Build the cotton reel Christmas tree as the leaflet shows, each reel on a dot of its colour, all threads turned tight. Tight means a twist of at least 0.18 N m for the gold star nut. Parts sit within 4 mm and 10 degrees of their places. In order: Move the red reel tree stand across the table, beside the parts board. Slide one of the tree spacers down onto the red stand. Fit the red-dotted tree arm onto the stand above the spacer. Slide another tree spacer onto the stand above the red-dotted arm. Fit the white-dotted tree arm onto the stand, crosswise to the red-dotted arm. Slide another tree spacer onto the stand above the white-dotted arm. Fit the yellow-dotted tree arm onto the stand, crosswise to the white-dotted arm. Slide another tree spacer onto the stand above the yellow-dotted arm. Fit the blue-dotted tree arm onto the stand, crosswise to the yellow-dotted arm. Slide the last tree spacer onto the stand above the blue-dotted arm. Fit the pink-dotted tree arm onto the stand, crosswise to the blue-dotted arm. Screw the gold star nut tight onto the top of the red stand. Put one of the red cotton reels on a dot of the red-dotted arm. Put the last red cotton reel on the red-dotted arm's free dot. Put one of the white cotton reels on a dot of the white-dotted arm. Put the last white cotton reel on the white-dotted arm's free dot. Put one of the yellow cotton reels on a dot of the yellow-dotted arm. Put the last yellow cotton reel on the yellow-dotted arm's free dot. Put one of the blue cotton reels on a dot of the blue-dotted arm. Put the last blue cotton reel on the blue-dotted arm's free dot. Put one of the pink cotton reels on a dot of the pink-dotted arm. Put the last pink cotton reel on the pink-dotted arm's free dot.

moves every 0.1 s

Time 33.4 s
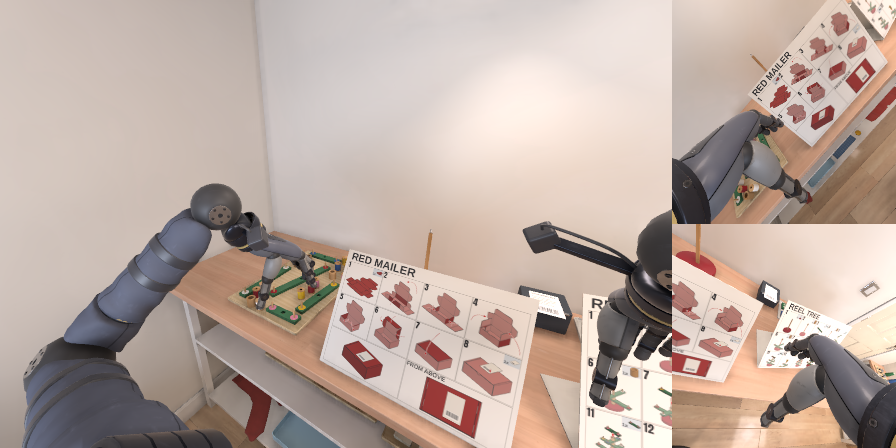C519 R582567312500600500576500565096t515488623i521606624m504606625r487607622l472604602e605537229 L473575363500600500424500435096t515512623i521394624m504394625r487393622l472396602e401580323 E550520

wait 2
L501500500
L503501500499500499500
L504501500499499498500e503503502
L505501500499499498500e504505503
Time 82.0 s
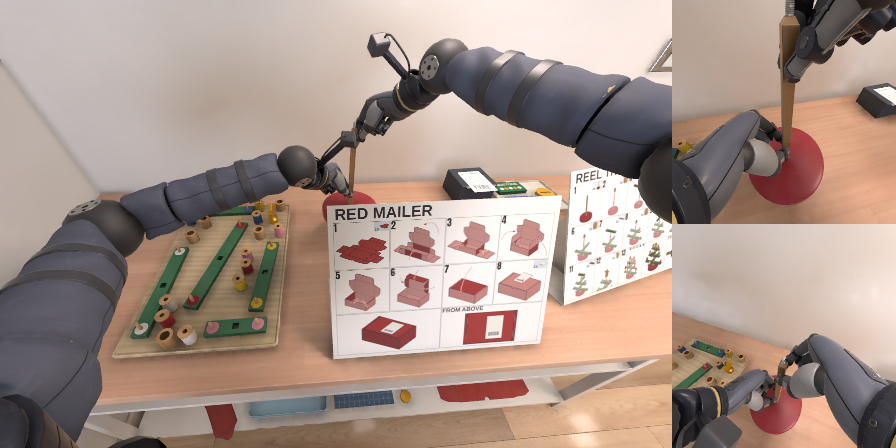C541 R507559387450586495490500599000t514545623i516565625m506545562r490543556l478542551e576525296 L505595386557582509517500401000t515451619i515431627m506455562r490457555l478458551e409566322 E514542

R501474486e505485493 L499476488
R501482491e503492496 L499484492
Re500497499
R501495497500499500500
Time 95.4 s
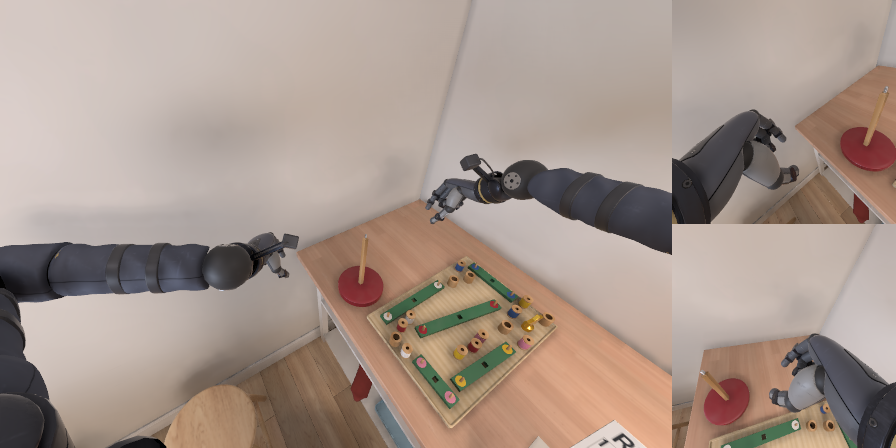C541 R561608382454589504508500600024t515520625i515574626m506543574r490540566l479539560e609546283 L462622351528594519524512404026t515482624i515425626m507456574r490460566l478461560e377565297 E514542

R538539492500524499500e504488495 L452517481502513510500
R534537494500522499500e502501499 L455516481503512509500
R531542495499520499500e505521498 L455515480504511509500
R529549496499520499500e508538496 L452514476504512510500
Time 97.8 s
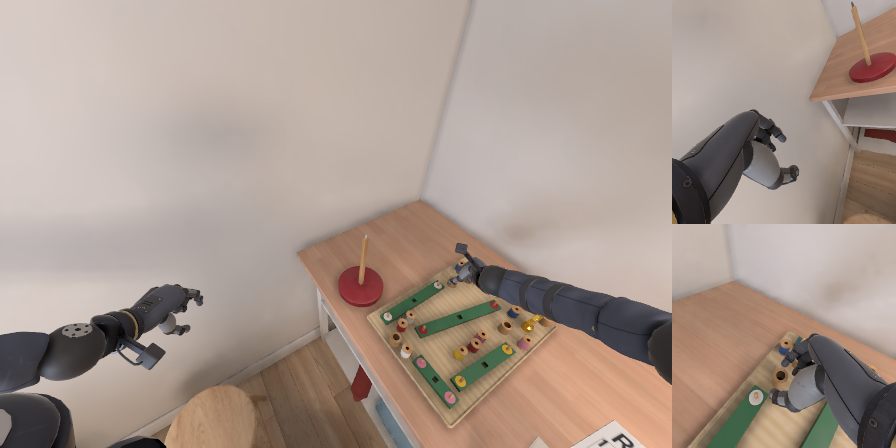C541 R591667378470590530571500571024t515520625i515574626m506543574r490540566l479539560e605578282 L416634326507597525478526406026t515482624i515425626m507456574r490460566l478461560e362543248 E514542

hold
hold
R503506502
R506512505
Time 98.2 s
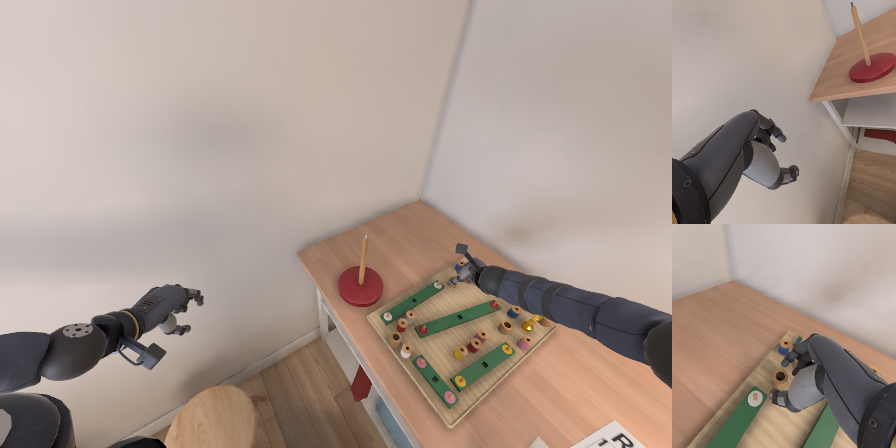C541 R592668379470590530571500571024t515520625i515574626m506543574r490540566l479539560e605579282 L416634326507597525477526406026t515482624i515425626m507456574r490460566l478461560e362543248 E514542

R506516506
R505518505
R503516502500500499500
R501512500
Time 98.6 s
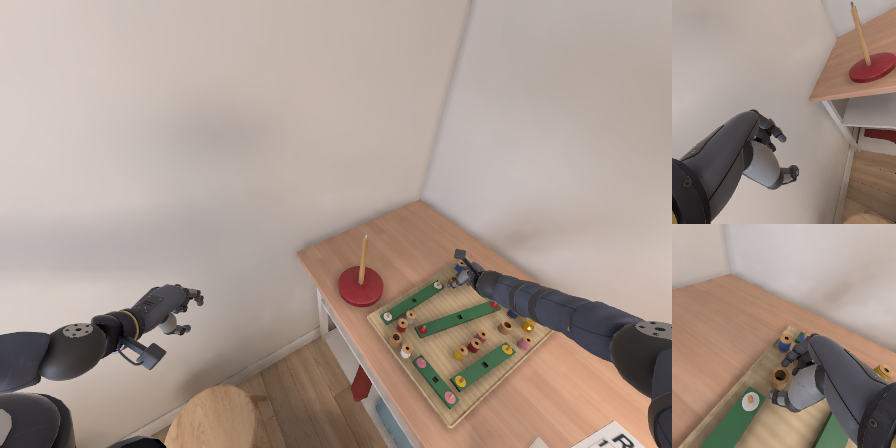C541 R594675380470591530571500571024t515520625i515574626m506543574r490540566l479539560e599584284 L416634325507597525477526406026t515482624i515425626m507456574r490460566l478461560e362543248 E514542

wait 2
R500500500
hold
Rt500505500i500495500
Rt500506500i500494500
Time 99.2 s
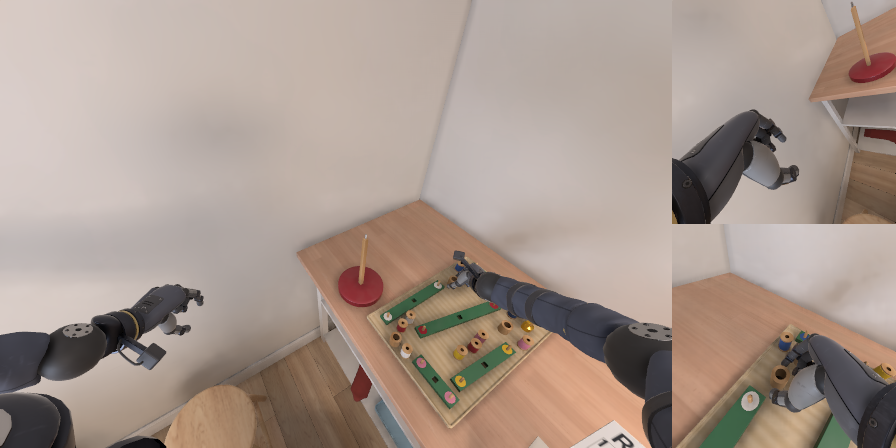C541 R594676380470591530571500571023t515520625i515573626m506543574r490540566l479539560e598586284 L416634326507597525477526406026t515482624i515425626m507456574r490460566l478461560e362543248 E514542

Rt500506500i500494500
Rt500505500i500494500
Rt500505500i500494500
Rt500502499i500497499
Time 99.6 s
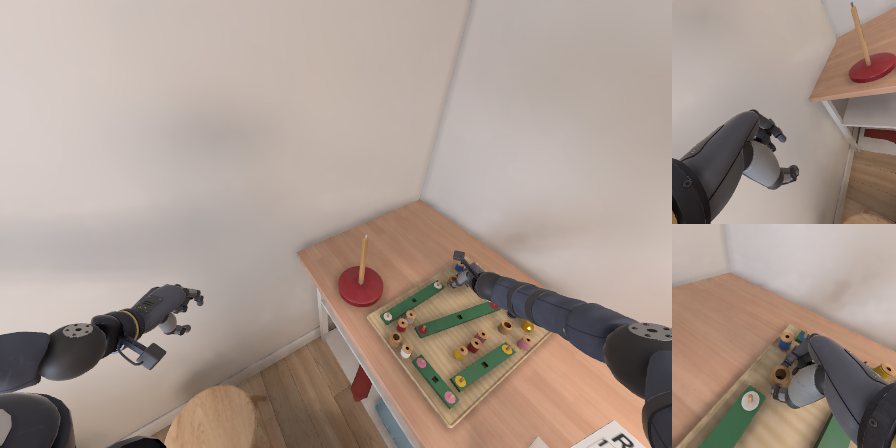C541 R594676380470591530571500571014t515526625i515567626m506543574r490540566l479539560e598586284 L416634326507597525477526406026t515482624i515425626m507456574r490460566l478461560e362543248 E514542

Rt501507498i501493498m500500499r500500499l500500499
Rt501512496i502488496m500500497r500500497l500500497
Rt501515496i502485496l501500497
Rm500500497r500500497
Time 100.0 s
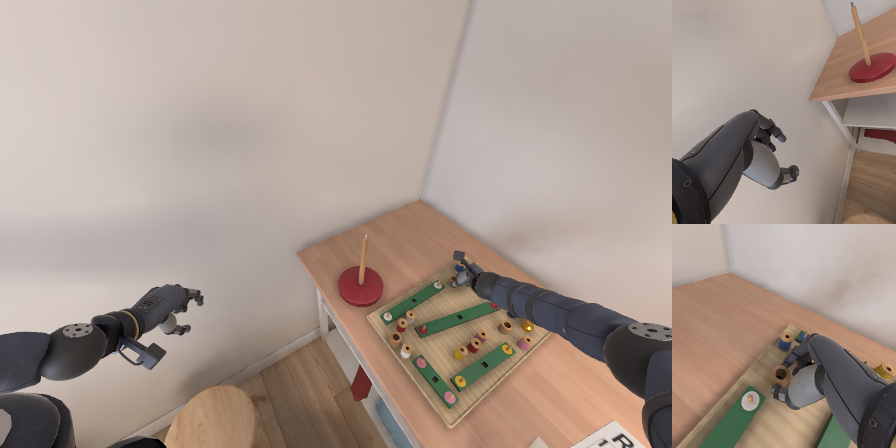C541 R594676380470591530571500571012t515527624i515566625m507544572r490540564l479539558e598586284 L416634326507597525477526406026t515482624i515425626m507456574r490460566l478461560e362543248 E514542

R500499500m500500497r500500497l501501497
R500492500m500500497r500500497
R501483498m500500497r500500497
R502472492m500500497r500500497l500500498e524477491
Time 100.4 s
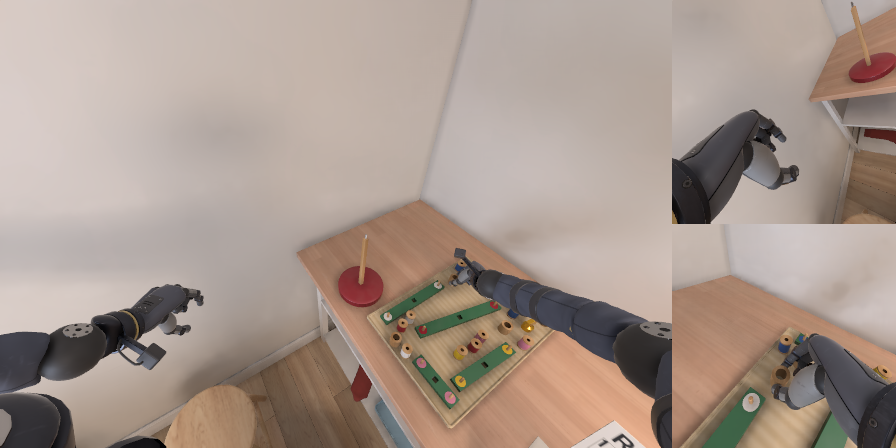C541 R594673380471591530571500571012t515527624i515565625m507544569r490540561l479540555e601583283 L416634325507597525477526406026t515482624i515425626m507456574r490460566l478461560e362543248 E514542

R502463486500499500500e531470486
R503457479500498500500m500500497r500501497l500500498e534466481
R503453475500498501500e534464475
R504451472500498501500m500500497l500501498e532465472
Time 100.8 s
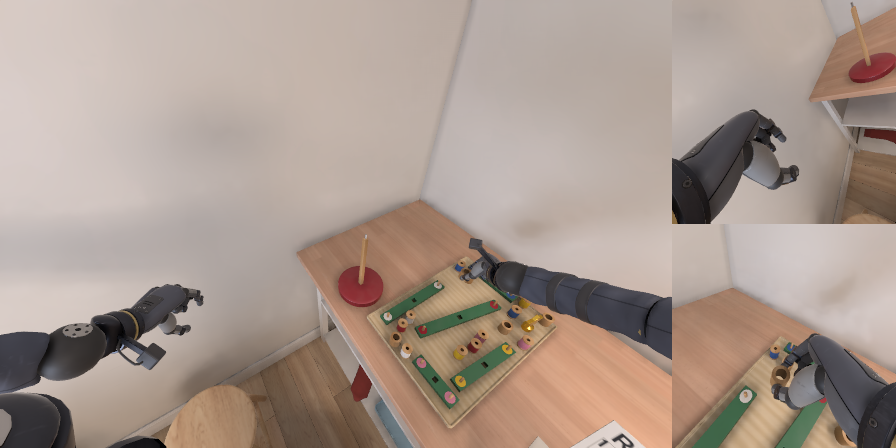C541 R595654372470591530570499572012t515527624i515565625m507544565r490541558l479540553e615569275 L416634326507597525477526406026t515482624i515425626m507456574r490460566l478461560e362543248 E514542

R504452471499497500500
R504454470499496500500m500501498r499501499
R504454469499496501500
R504454468499496501500e518472463
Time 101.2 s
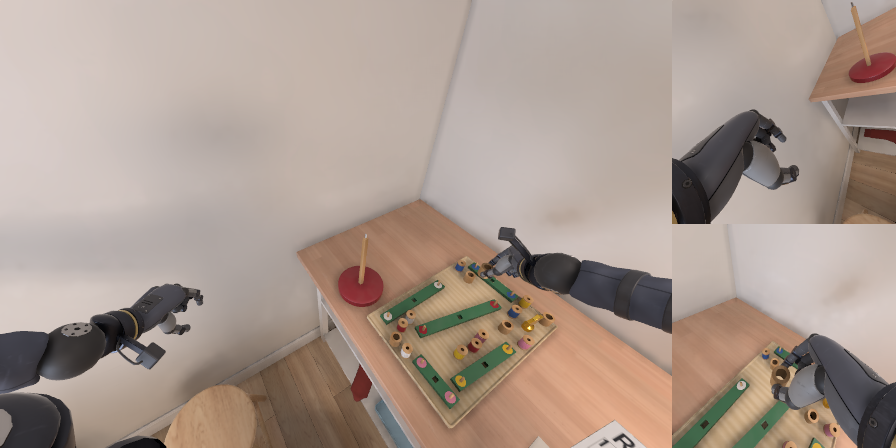C541 R597633359469591528566500575013t515527624i515565625m507545563r490541557l478541551e627555260 L416633326507597525477526406026t515482624i515425626m507456574r490460566l478461560e362543247 E514542

R504454469500496501500r500502499l500501500e516475461
R505456470500497500500e513481462
R504459472499497500500e510486463
R503468479e507491471
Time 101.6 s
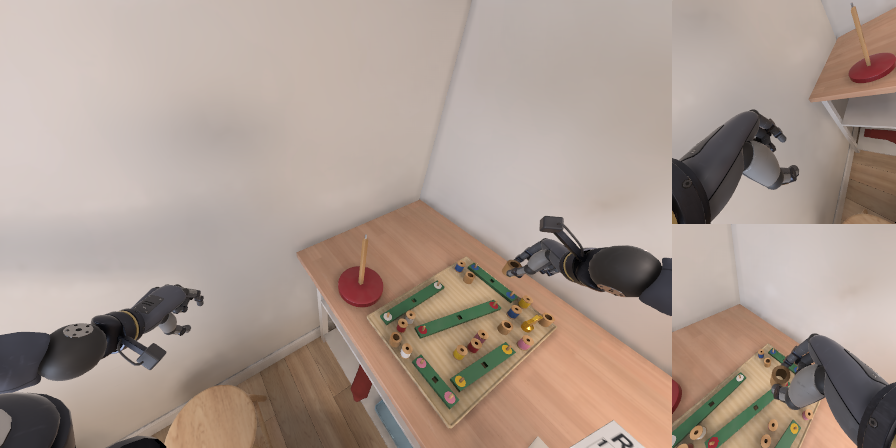C541 R599614345467591527563499578013t515527624i515565625m507545563r490543556l478542551e633547243 L416634326507597525477526406026t515482624i515425626m507456574r490460566l478461560e362543248 E514542

R502480485499498501500e504495480
R501489493
hold
R500500501
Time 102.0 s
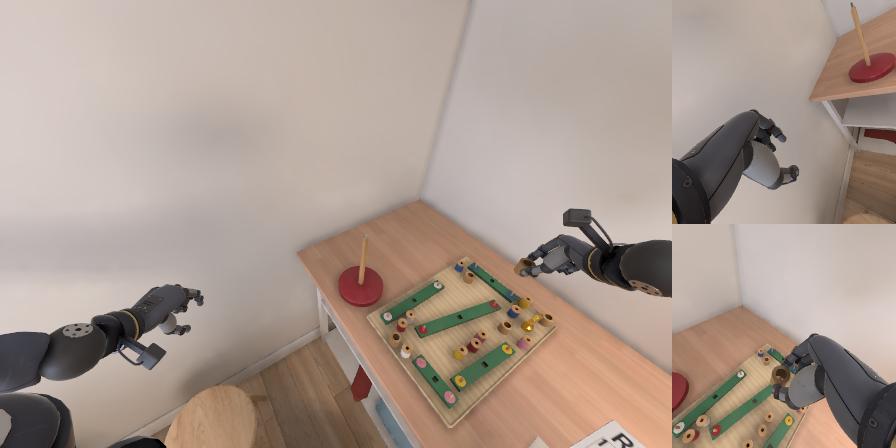C541 R599608341466591526561500579013t515527624i515565625m507545563r490543556l478542551e634546238 L416634326507597525477526406026t515482624i515425626m507456574r490460566l478461560e362543248 E514542

hold
B500500501
B500500507
B500500519
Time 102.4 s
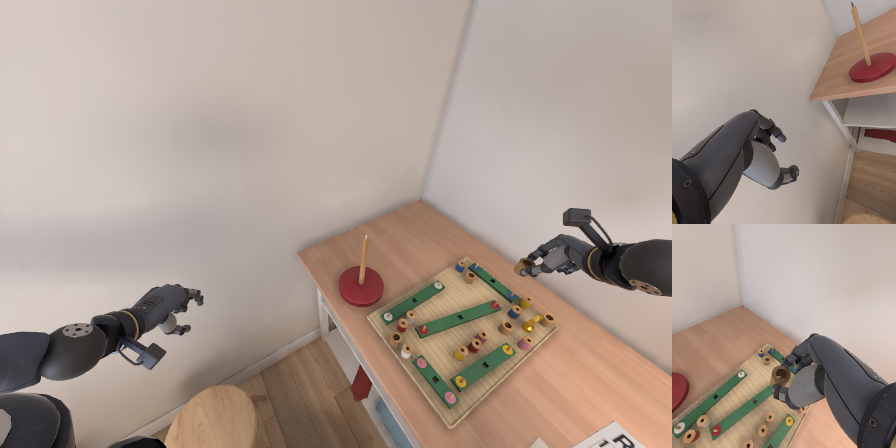C541 R600608341466591526561501579013t515527624i515565625m507545563r490543556l478542551e634546238 L416634326507597525477526406026t515482624i515425626m507456574r490460566l478461560e362543248 E514542

R499500501 B500500534
L498500500 B500500547
B500500557
R498499500 B500500564
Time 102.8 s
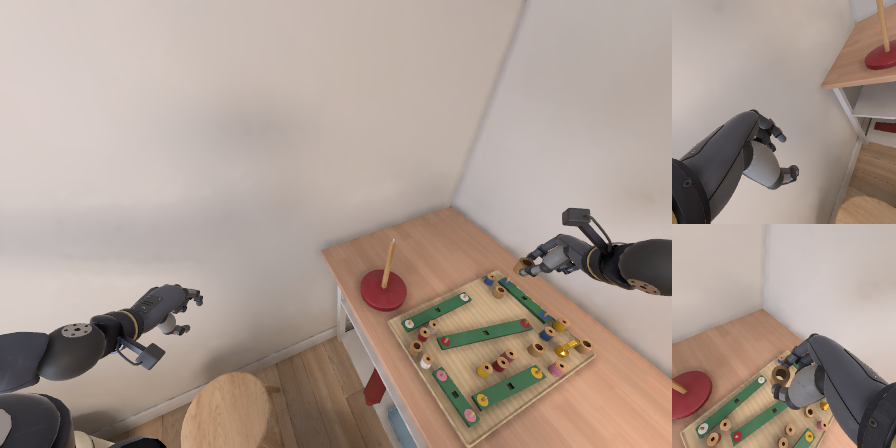C541 R599608342466590526561501579013t515527624i515565625m507545563r490543556l478542551e634546238 L416634325507597525478526406026t515482624i515425626m507456574r490460566l478461560e362543247 E514542

L500500499 B500500569
L500500499 B500500572
R500500500 B500500572
B500500569
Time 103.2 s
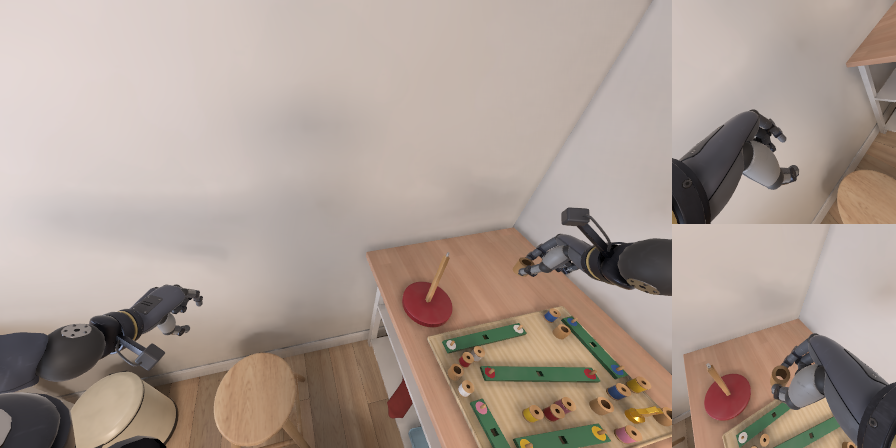C541 R599608342466591526561501579013t515527624i515565625m507545563r490543556l478542551e634546239 L416634325507597525478526406026t515482624i515425626m507456574r490460566l478461560e362543247 E514542

B500500563
B500500555
B500500545
Rt502514497 B500500533
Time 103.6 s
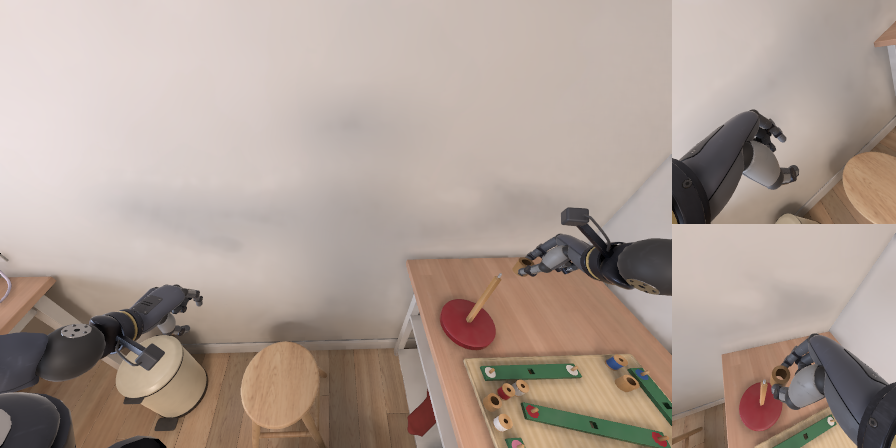C541 R599608342466591526561501579013t515527624i515565625m507545563r490543556l478542551e634546239 L416634325507597525478526406026t515482624i515425626m507456574r490460566l478461560e362543247 E514542

R502500499 B500500519
L502500500
R502500499 L502500501
hold
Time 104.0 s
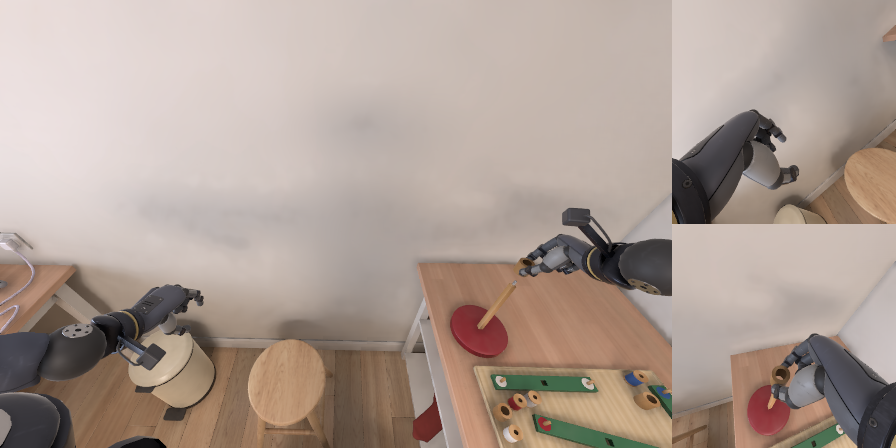C541 R600608342466591526561501579013t515527624i515565625m507545563r490543556l478542551e634546238 L416634325507597525477526406026t515482624i515425626m507456574r490460566l478461560e362543248 E514542

hold
hold
hold
E489502
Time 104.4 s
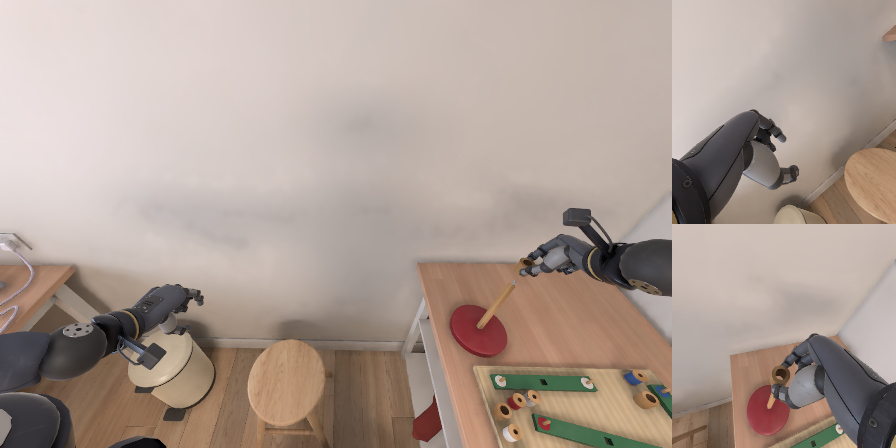C541 R600608341466591526561501579013t515527624i515565625m507545563r490543556l478542551e634546238 L416634326507597525477526406026t515482624i515425626m507456574r490460566l478461560e362543248 E514542

E464508
E431515
E399522
E377527
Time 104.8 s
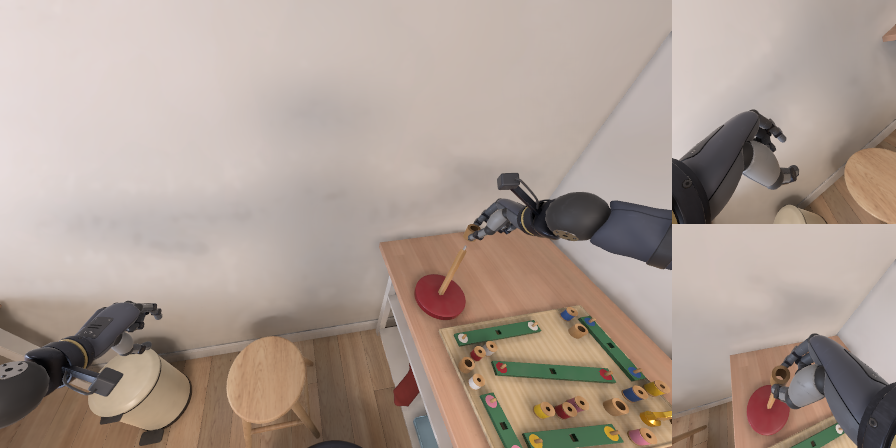C544 R570607364461591517540501592013t515527624i515565625m507545563r490543556l478542551e628545272 L396633304500597526501526403026t515482624i515425626m507456574r490460566l478461560e362542215 E500545

E368529
E373528
E392524
E424517
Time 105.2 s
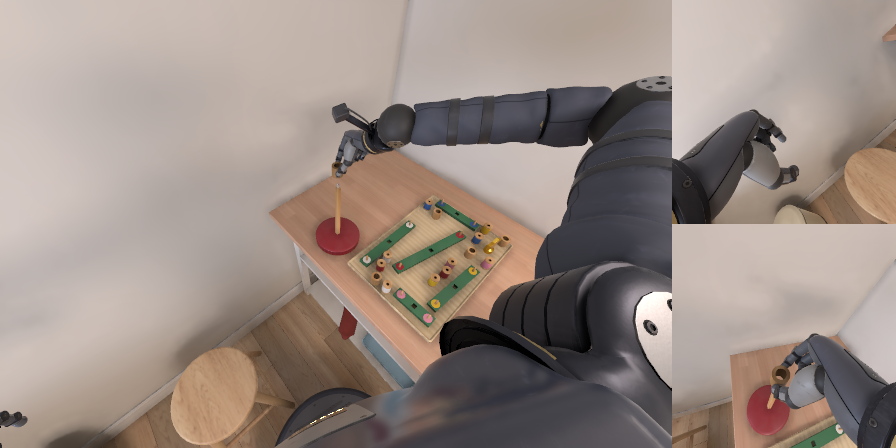C551 R489605384458591493486501599013t515527624i515565625m507545563r490543556l478542551e587543337 L373631241487597522552526419026t515482624i515425626m507456574r490460566l478461560e391540148 E468552

hold
hold
hold
hold
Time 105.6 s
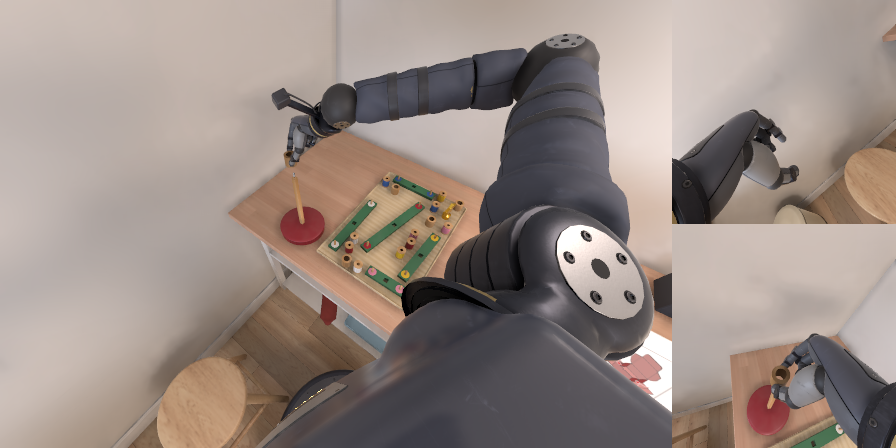C553 R468605381459591487472501596013t515527624i515565625m507545563r490543556l478542551e572542349 L373630223483597520563526427026t515482624i515425626m507456574r490460566l478461560e405540134 E460554

hold
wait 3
Re502512500
Re505518499
Re504519499 Le501501499
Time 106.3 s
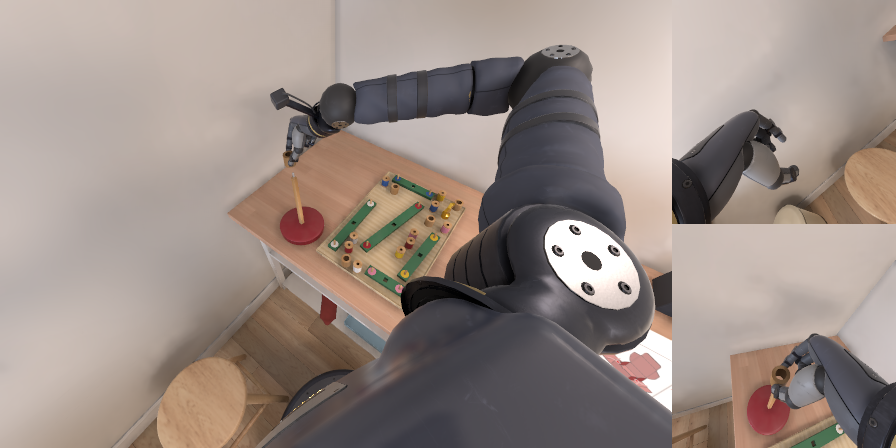C553 R467604381460591487472501596013t515527624i515565625m507545563r490543556l478542551e573546349 L373630223483597520563526427026t515482624i515425626m507456574r490460566l478461560e405540134 E460554

Re503518499 Le501501499
Re502517498
Re502518498
Re502516498
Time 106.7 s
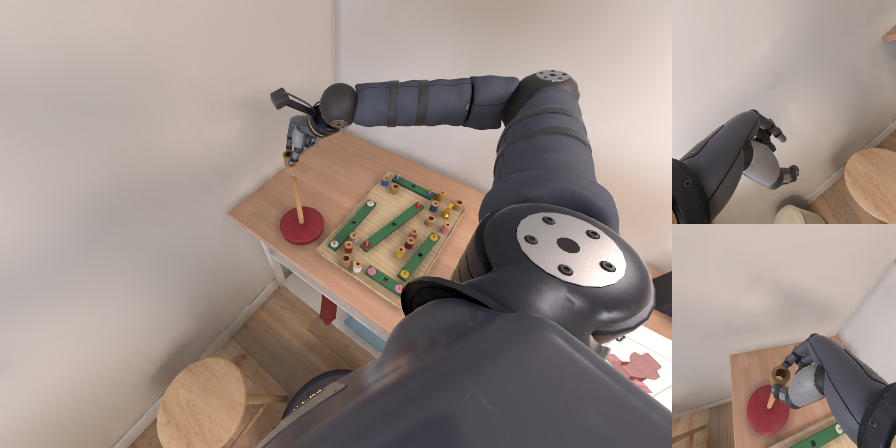C553 R467604381459591487472501596013t515527624i515565625m507545563r490543556l478542551e574554348 L373630223483597520563526427026t515482624i515425626m507456574r490460566l478461560e405540133 E460554

Re501516498
Re500517498
Re499517498
Re499519497
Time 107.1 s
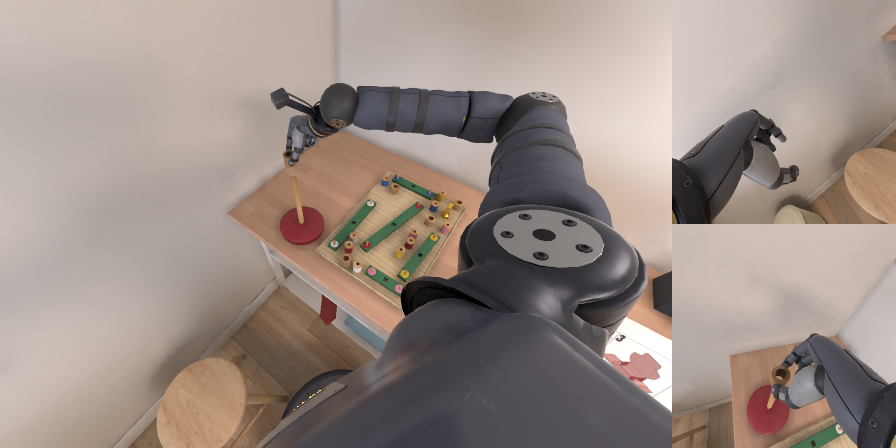C553 R467604381460591487472501596013t515527624i515565625m507545563r490543556l478542551e574561348 L373630223483597520563526427026t515482624i515425626m507456574r490460566l478461560e405540133 E460554

Re498519497
Re498521496
Re497522496
Re496523495
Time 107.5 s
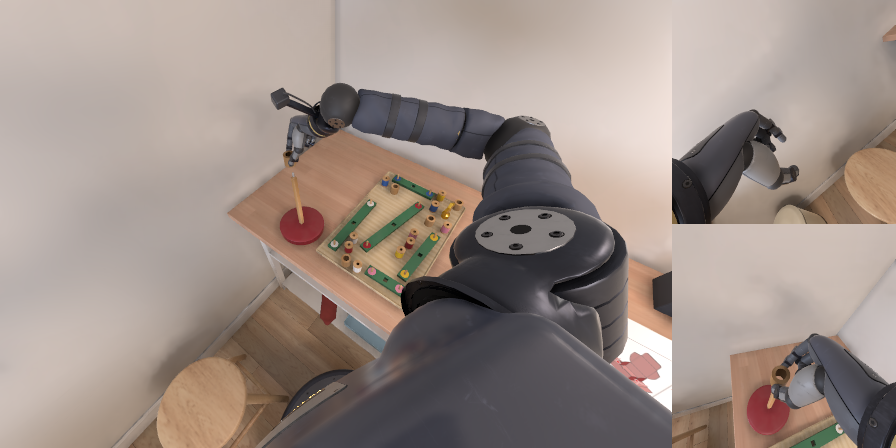C553 R467604381460591487472501596013t515527624i515565625m507545563r490543556l478542551e573570346 L373630223483597520563526427026t515482624i515425626m507456574r490460566l478461560e405540133 E460554

Re494525494
Re493526493
Re491528492
Re488530491
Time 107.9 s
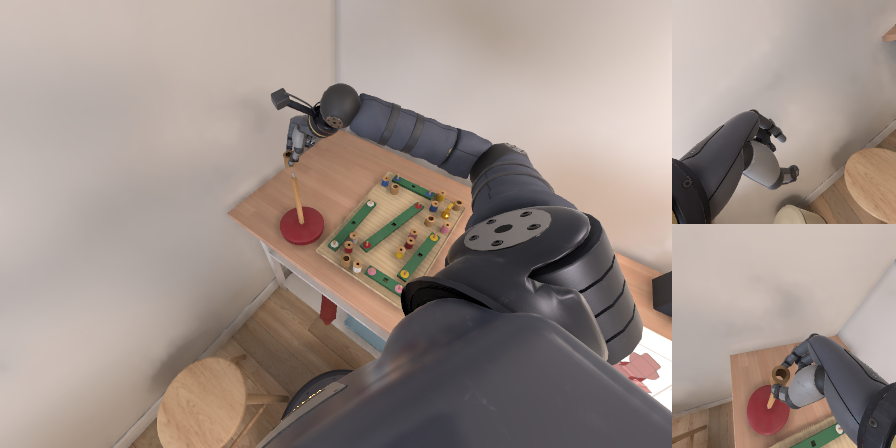C553 R467605381459590487471501596013t515527624i515565625m507545563r490543556l478542551e570582343 L373631223483597520563526427026t515482624i515425626m507456574r490460566l478461560e405540133 E460554

Re485532490
Re482532489
Re479532487
Re476532485
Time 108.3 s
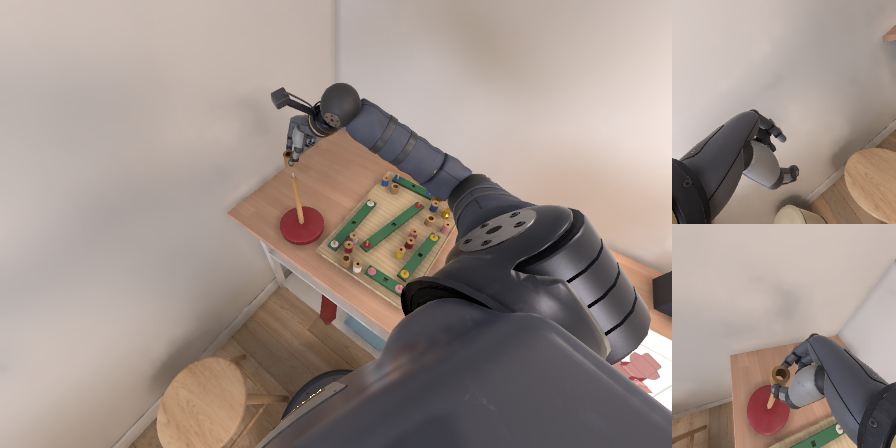C553 R467604381459590487472501596013t515527624i515565625m507545563r490543556l478542551e562596337 L373630223483597520563526427026t515482624i515425626m507456574r490460566l478461560e405540133 E460554

Re481523489
hold
hold
hold
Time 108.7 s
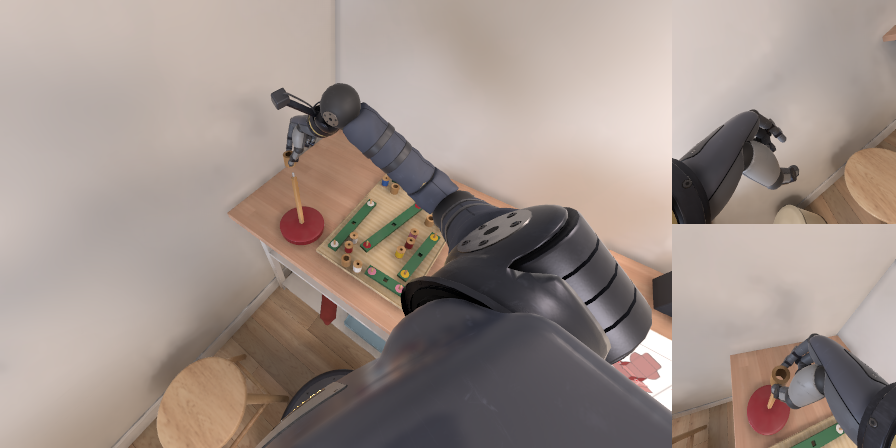C553 R467605381459591487472501596013t515527624i515565625m507545563r490543556l478542551e558602335 L373630223483597520563526427026t515482624i515425626m507456574r490460566l478461560e406540133 E460554

R501504500
R501509500501500500500
R501511500
R501510500
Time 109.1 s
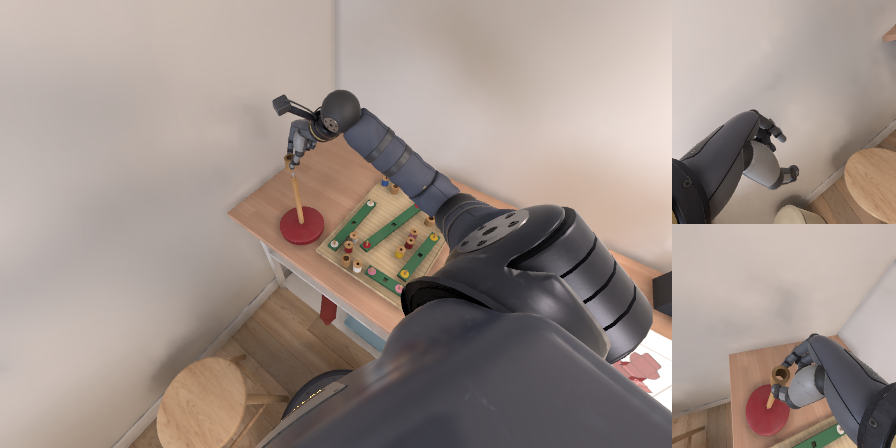C553 R468608381459591488472500596013t515527624i515565625m507545563r490543556l478542551e559603333 L373630223483597520563526427026t515482624i515425626m507456574r490460566l478461560e405540133 E460554

hold
R500501500
hold
hold
R500500500
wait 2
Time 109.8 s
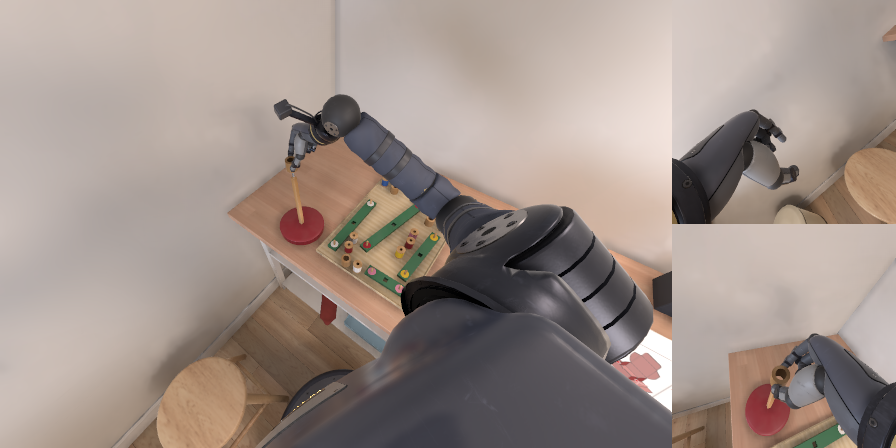C553 R468609381459591488472500596013t515527624i515565625m507545563r490543556l478542551e559604333 L373630223483597520563526427026t515482624i515425626m507456574r490460566l478461560e405540133 E460554

R500505500501500499500
R499511500
R499513500
R500512500
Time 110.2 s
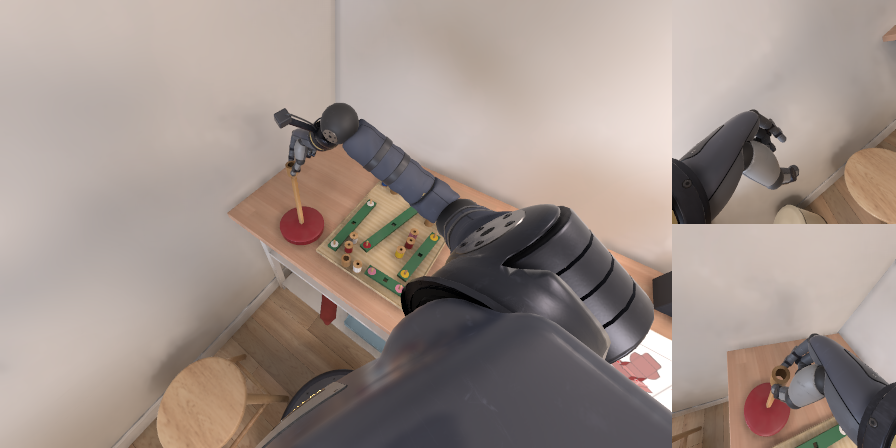C553 R468614381460591489471499596013t515527624i515565625m507545563r490543556l478542551e560605331 L373630223483597520563526427026t515482624i515425626m507456574r490460566l478461560e405540133 E460554

R501512500
R501513500
R500513500
R500516500
